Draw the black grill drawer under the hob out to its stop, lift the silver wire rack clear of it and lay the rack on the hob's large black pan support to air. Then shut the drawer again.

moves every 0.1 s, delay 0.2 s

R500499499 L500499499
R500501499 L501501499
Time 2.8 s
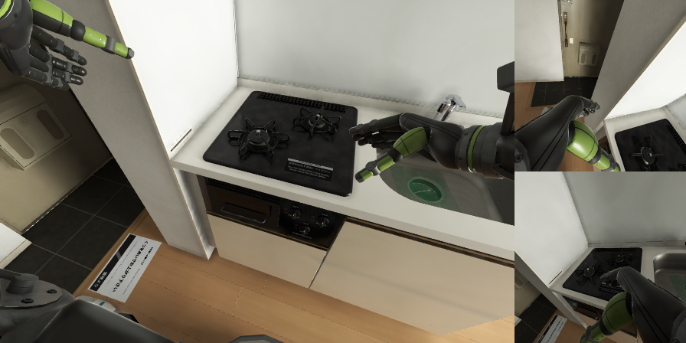C545 R548564324425564518524500597096t515488623i521606624m504606625r487607622l472604602e621583251 L444532340544566561590474465096t515512623i521394624m504394625r487393622l472396602e385512261

R501506499e500507500 L501505499e500506500
R501512499e500514500 L500512499e500513500
R501518499e500519500 L500518499e500519500
R500522499e500522498 L500522499e499522501
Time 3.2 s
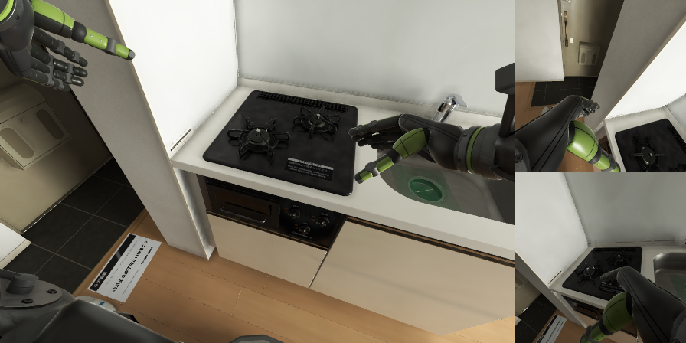C545 R548564324425564518524500597096t515488623i521606624m504606625r487607622l472604602e621582251 L444532340544566561590474465096t515512623i521394624m504394625r487393622l472396602e385511261

R500524499e501522498 L501523499e499522501
R500522499e501522498 L501522499e500522500
R501520499e500521500 L501520499e500521500
R501519499e500521500 L500520499e500521500
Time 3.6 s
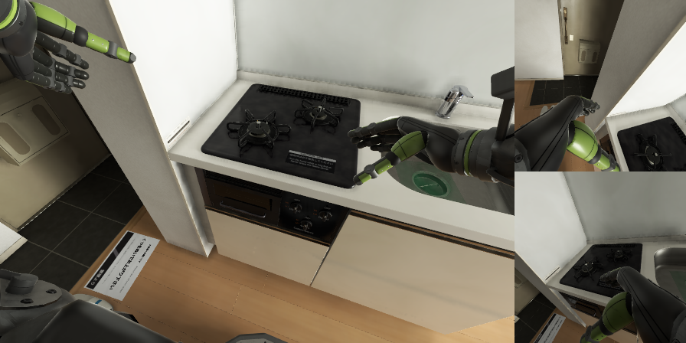C545 R548565324425564518524500597096t515488623i521606624m504606625r487607622l472604602e621582250 L444533340544566561590473464096t515512623i521394624m504394625r487393622l472396602e384511261

R500520500e500521500 L500520499e500521500
R500520500e500521500 L501520499e500520500
R501519500e500520500 L501518499e501519500
R501518499e500519500 L501517500e501519500
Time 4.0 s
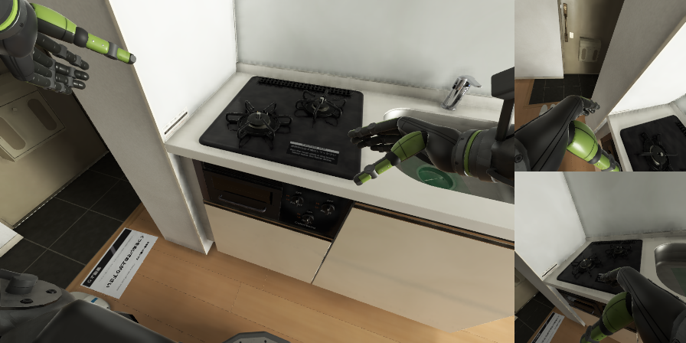C545 R548565324425564518524500597096t515488623i521606624m504606625r487607622l472604602e621582250 L444534340544566561590474465096t515512623i521394624m504394625r487393622l472396602e384512261

R501520499e500520500 L500519500e500520500
R500519500e500520500 L500519499e500520500
R500518500e500519500 L501519499e500520500
R500518500e500519500 L501518499e500519500
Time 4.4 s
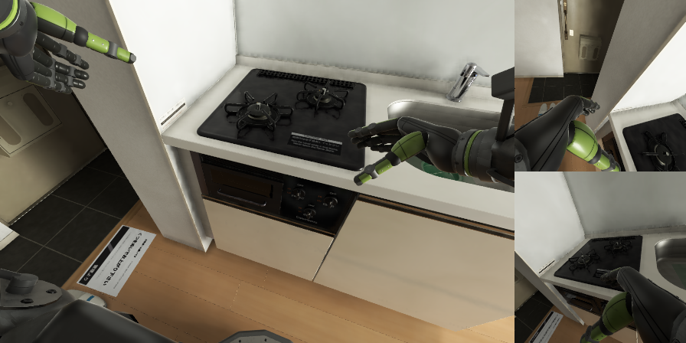C545 R548565324425564518524500597096t515488623i521606624m504606625r487607622l472604602e621582250 L443533340544566561590474465096t515512623i521394624m504394625r487393622l472396602e384511261

R501518499e500519500 L501518500e500519500
R501515499e500518502 L501515500e501518499
R501511500e500515503 L501511500e502515498
hold
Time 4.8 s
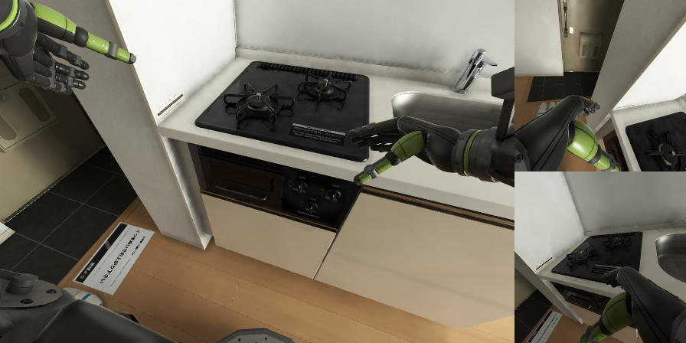C545 R548565324425564518524500597096t515488623i521606624m504606625r487607622l472604602e621582250 L444533340544566561590474464096t515512623i521394624m504394625r487393622l472396602e384511261

hold
hold
hold
R500501499
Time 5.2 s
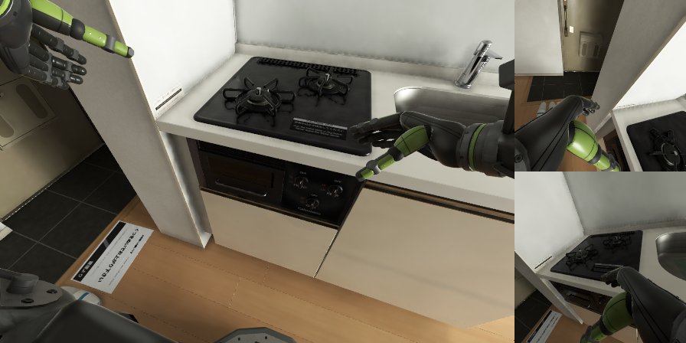C545 R548563324425564518524500597096t515488623i521606624m504606625r487607622l472604602e621582251 L444531340544566561590474465096t515512623i521394624m504394625r487393622l472396602e385511261

L500500500t500496501i500504501m500505500r500505500l500503502
L500505500497500498500t500489501i500512501m500512500r500512500l500509505
R501500500 L500511501493499495500i500514501m500512500r500512500
L500520502486498491500t500487500i500511500m500512500r500512500l501509504
L499529503480497487500t500488500i500511500m500512500r500512500l501510503
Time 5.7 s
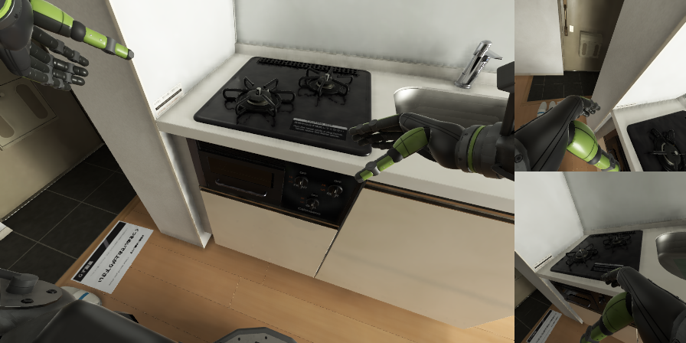C545 R548563324425564518524500597096t515488623i521606624m504606625r487607622l472604602e621583251 L444532340544567560589472465093t515507624i521400626m504399625r488399622l472399604e385512261

L499535504477497484500t500487500i500511500m500512500r500512500l501510502
L499537504476497484500t500487500i500511500m500512500r500512500l500513501
L499538504475497484500t500489500i500511500m500512500r500512500l500512500
L499537504475497483500t500490500i500511500m500512500r500512500l500511500
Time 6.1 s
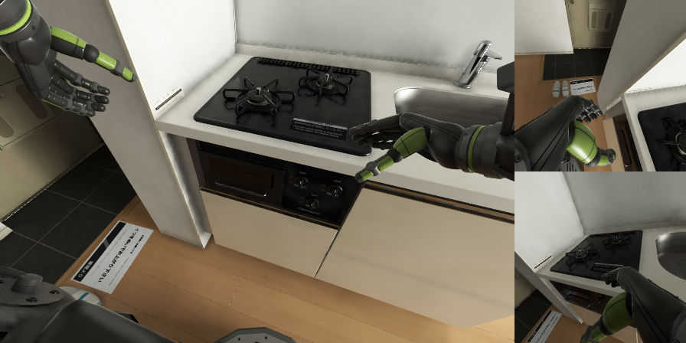C545 R548564324425564518524500597096t515488623i521606624m504606625r487607622l472604602e621583251 L443544341555572543583449479061t515491624i521416626m504415625r488415622l473413609e383517267

L500537503476497483500t500492500i500506500m500505500r500505500l500504500
L501537502476496483500t500498500i500504500m500504500r500504500l500504500
L503533500477494482500t500497500
L506531499478492481500t500496499i500504499m500503499
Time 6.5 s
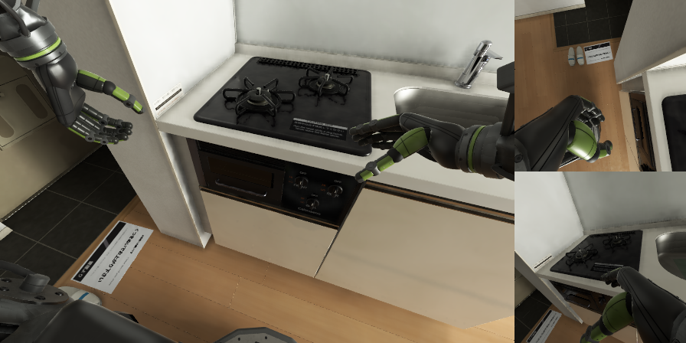C545 R548564324425564518524500597096t515488623i521606624m504606625r487607622l472604602e621583251 L444561342571567520567426507035t515479624i521429626m504429625r488429622l473426609e381526276

L509529498479492481500t500498500i500501500m500501500
L510529497479492480500e498525507
L510528498480490480500e498518502
L510527498480489481500e499514502
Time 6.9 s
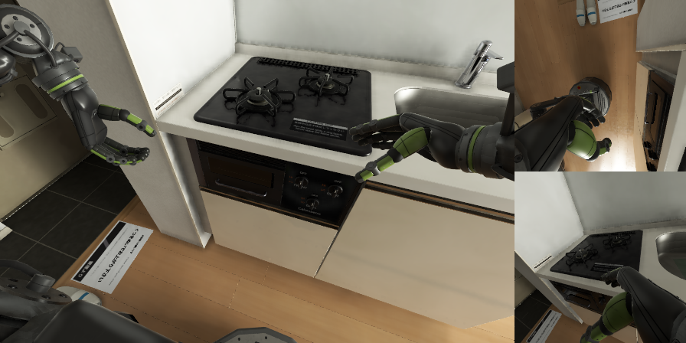C545 R548564324425564518524500597096t515488623i521606624m504606625r487607622l472604602e621583251 L446574341587550508543419540029t515475624i521432625m504431625r488430622l473428609e380539281

L510525499480488481500
L510524500481487482500
L511522501482485483500
L511522502481484484500
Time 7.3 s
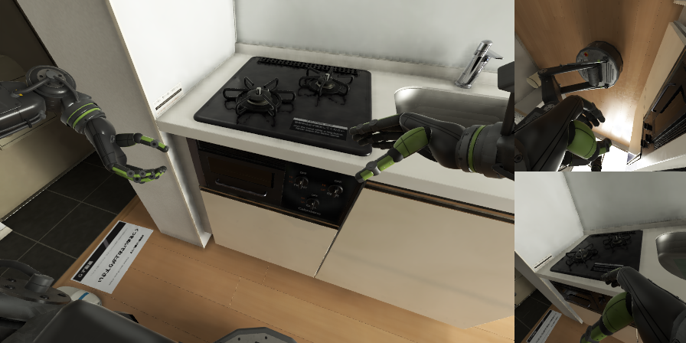C545 R548563324425564518524500597096t515488623i521606624m504606625r487607622l472604602e621583251 L451585341596525512511428568030t515476624i521431626m504431625r488430622l473428609e379546283

L511521502481484484500
L511521503481483484500
L510520504481482485500
L510520504480482486500
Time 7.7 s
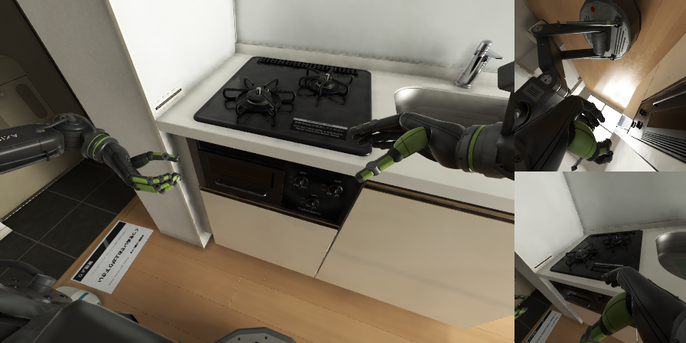C545 R548563324425564518524500597096t515488623i521606624m504606625r487607622l472604602e621582251 L455594342595507530477452584030t515476624i521431626m504431625r488430622l473428609e379550283

L510519503480483487500
L510519503480482487500
L511519503479482488500
L511518503478483488500
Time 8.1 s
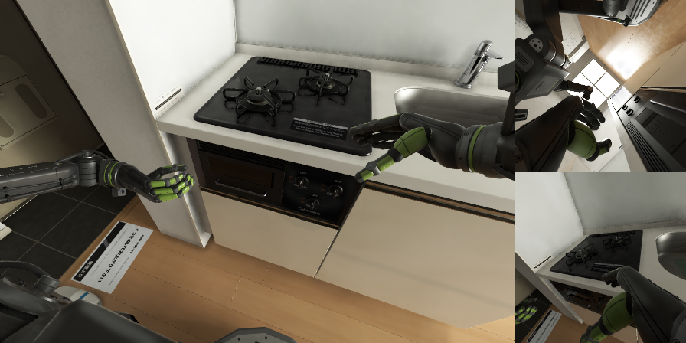C545 R548563324425564518524500597096t515488623i521606624m504606625r487607622l472604602e621582251 L459603345585500553447485584030t515476624i521431626m504431625r488430622l473428609e379556284

L511517502478484488500
L511518501478484488500
L512517500478484488500
L513516499477485488500
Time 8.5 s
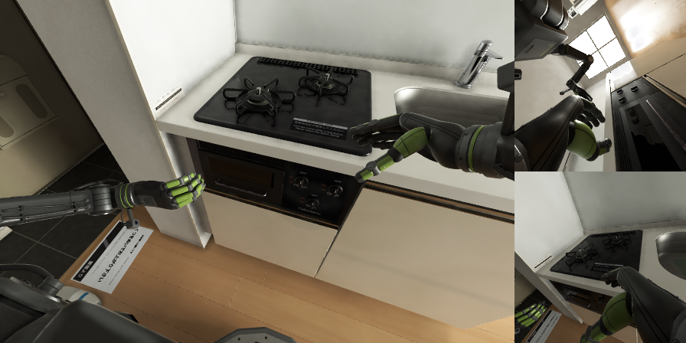C545 R548563324425564518524500597096t515488623i521606624m504606625r487607622l472604602e621582251 L463612347569508572428522566030t515476624i521431626m504431625r488430622l473428609e380563283

L514515499477486488500
L515514498477487487500
L516512498477487486500
L516510499478487485500
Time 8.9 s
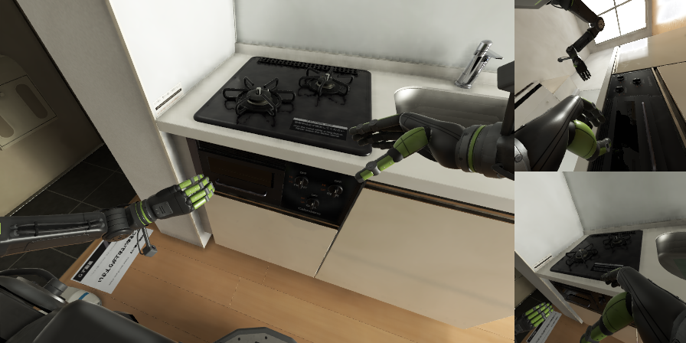C545 R548563324425564518524500597096t515488623i521606624m504606625r487607622l472604602e621583251 L467620348554524581423553535030t515476624i521431626m504431625r488430622l473428609e380571281

L516509499479487484500
L516508500479486483500
L513507503480485483500
L510508506481484483500
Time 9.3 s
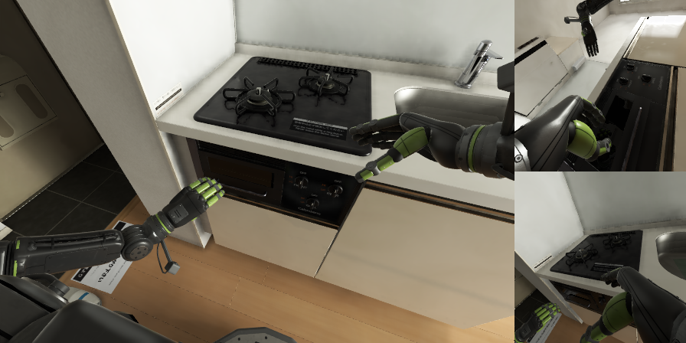C545 R548563324425564518524500597096t515488623i521606624m504606625r487607622l472604602e621583251 L474626347545540580435576499030t515476624i521431626m504431625r488430622l473428609e383582277

L507508509484483484500
L504508511485483485500e518531488
L502507509489486489500e515522493
L501505506493491493500
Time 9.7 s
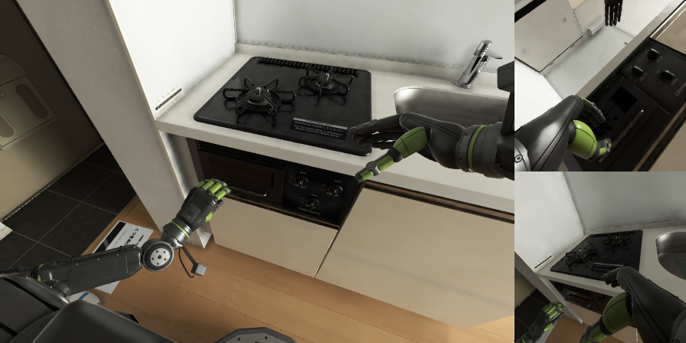C545 R548563324425564518524500597096t515488623i521606624m504606625r487607622l472604602e621583251 L478630350538552576460584463030t515476624i521431626m504431625r488430622l473428609e389597270

L500502503496495497500
hold
hold
hold
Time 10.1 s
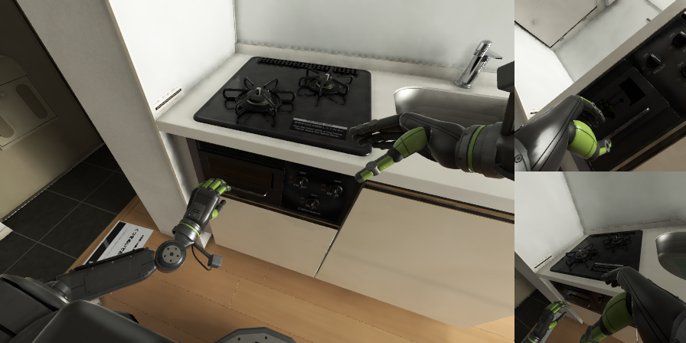C545 R548564324425564518524500597096t515488623i521606624m504606625r487607622l472604602e621583251 L478633353533557575476582448030t515476624i521431626m504431625r488430622l473428609e393604268

hold
hold
L501498499
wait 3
L503504506
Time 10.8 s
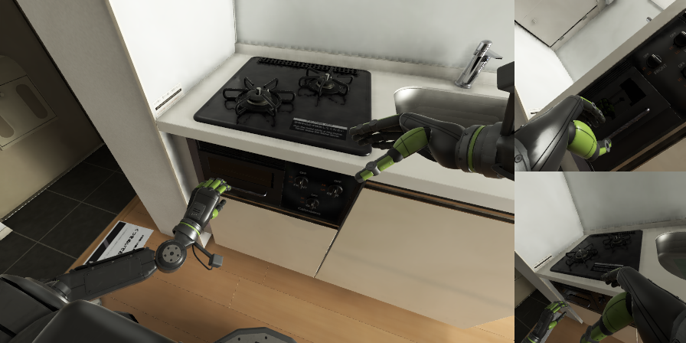C545 R548564324425564518524500597096t515488623i521606624m504606625r487607622l472604602e621583251 L479632352533558575476582448030t515476624i521431626m504431625r488430622l473428609e393604268

L506508512
L508511516500501499500
L508511518
L507510518
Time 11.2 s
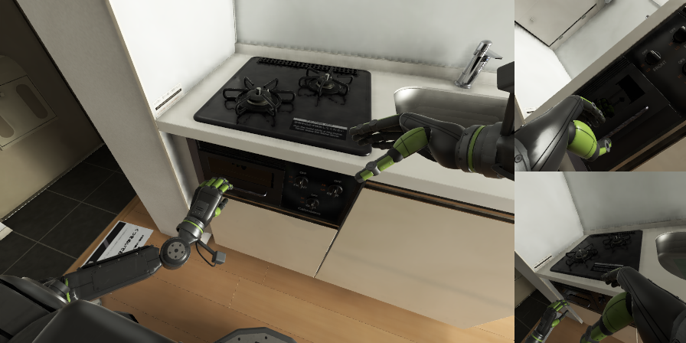C545 R548564324425564518524500597096t515488623i521606624m504606625r487607622l472604602e621583251 L480635356533557575476582448030t515476624i521431626m504431625r488430622l473428609e395606269

L506509515
L504509509
L502510504
L501510501
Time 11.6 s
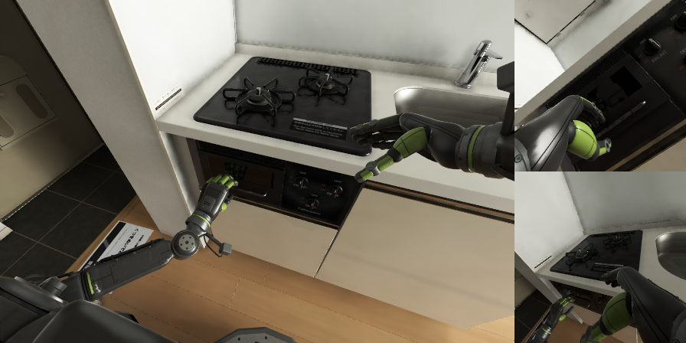C545 R548564324425564518524500597096t515488623i521606624m504606625r487607622l472604602e621583251 L483640363534557575477582448030t515476624i521431626m504431625r488430622l473428609e401610273

L500509500
L500507500
L500505499i500502499
L498504496i500503499
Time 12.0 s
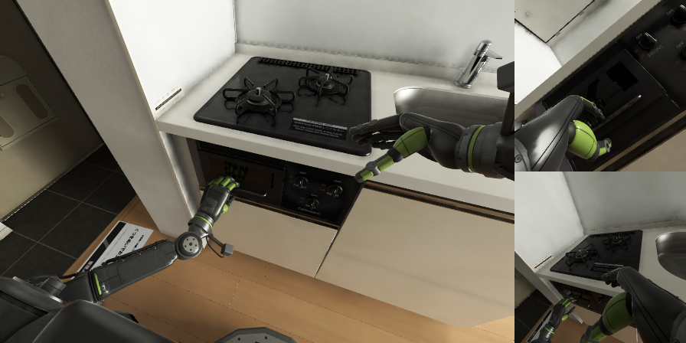C545 R548564324425564518524500597096t515488623i521606624m504606625r487607622l472604602e621583251 L483643364534557575477582448032t515476624i521428626m504429626r487430622l473428609e403612273

L497503491i500504499
L494502481i500505499m500503499
L490502470i500506499m500504499r500503499
L486502460i500507499m500504498
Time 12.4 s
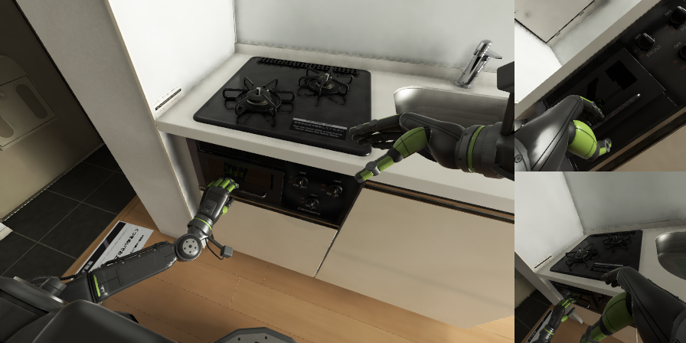C545 R548564324425564518524500597096t515488623i521606624m504606625r487607622l472604602e620583251 L483644362534557575477582448033t515476624i521427626m504428626r487428622l473428609e403612272

L484502453m500504499r500503499
L482503450i499507499m500504499
L482503450r500503500e479478482
L482503450i499507499
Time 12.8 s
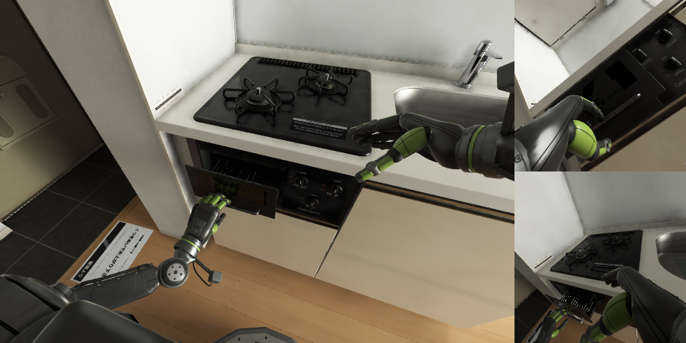C545 R548564324425564518524500597096t515488623i521606624m504606625r487607622l472604602e621583251 L477644345534557575477582448032t515476624i521429626m504430625r487429621l473428609e395607264

L482503449
L483503450
L483503450i500507498
L483503452i500507498
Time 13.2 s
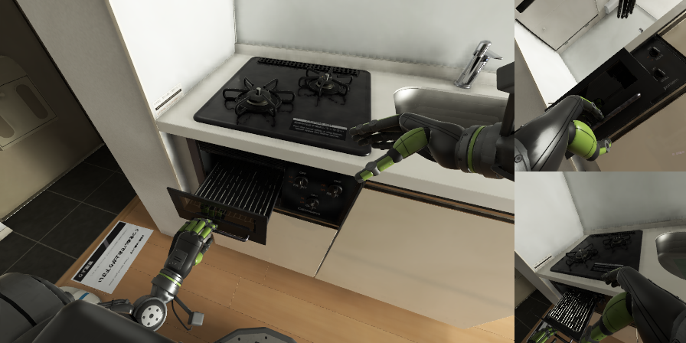C545 R548564324425564518524500597096t515488623i521606624m504606625r487607622l472604602e621583251 L469644324534557575477582448031t515476624i520430626m504431625r487430622l473428609e387598257

L485503456i501508498r501502499
L487503464499501501500
L491503473r501502499
L494503482
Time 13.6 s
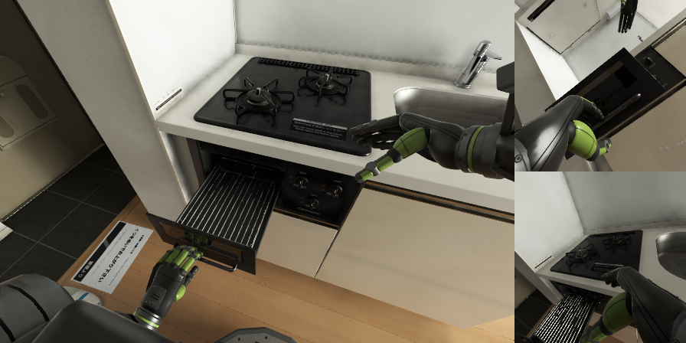C545 R548564324425564518524500597096t515488623i521606624m504606625r487607622l472604602e621583251 L463644306534556575477583449031t515476624i521430625m504431625r488430622l473428609e382590250

L497503489
L497503490i499510498
Li499512498m501506498r500505499
L498502492i499513497
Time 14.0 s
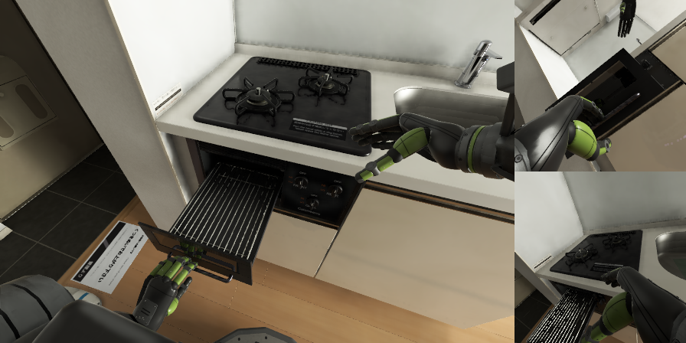C546 R548564324425564518524501597096t515488623i521606624m504606625r487607622l472604602e620583250 L460644300534557575476582449034t515476624i522427626m504428626r488428622l473428609e381588248

Li499514497m501508497r500507499
R500499499 Li499515496
L498500492i499516496m500509497r500507498
L497496491i500516496r500508498e498496503
L496491490i500517496m500509496
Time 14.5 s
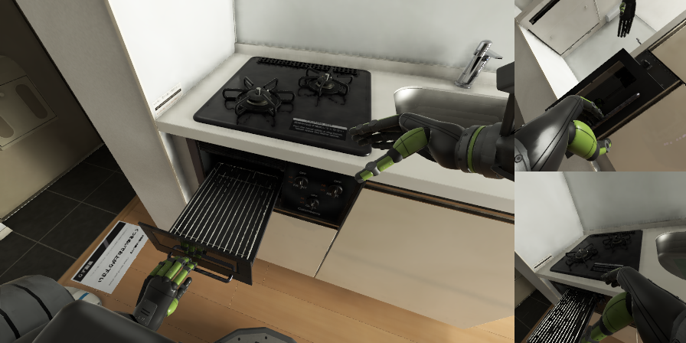C545 R548564324425564518524500597096t515488623i521606624m504606625r487607622l472604602e620583251 L460644300534557575476582448034t515476624i521427626m505428626r487428622l473428609e381588248

L492487490500501500500t500496500i500509498m500505498r500503499l500504500
L482486492500504500500t501492499i500503500r500500501l500505500
L473485495500507500500t501491498m500499501r500499501l500503500e488464535
R500500501 L462486495500510500500t500492498i500499501m500501501e492458549
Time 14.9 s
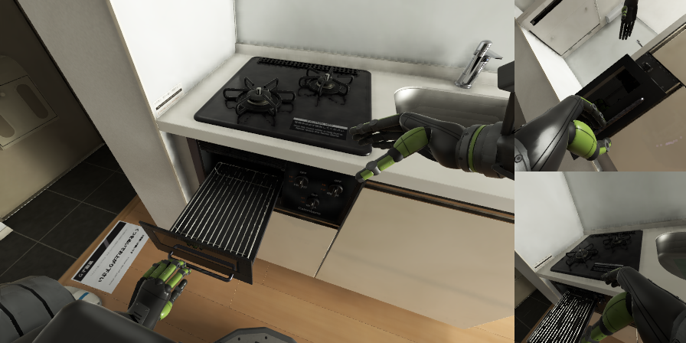C545 R548563324425564518524500597096t515488623i521606624m504606625r487607622l472604602e621583251 L458639298535557574475582448022t515474624i521439623m504435623r487434621l473430609e379583251

L455487497501513500500t500498500m500499501r500501500e498457552
L453487504501515500500t500490497i500506498m500502499e503458550
R501500500 L455488514500515500500t499506502i500498501m500500501e507463542
L458489525500516500500e509469536
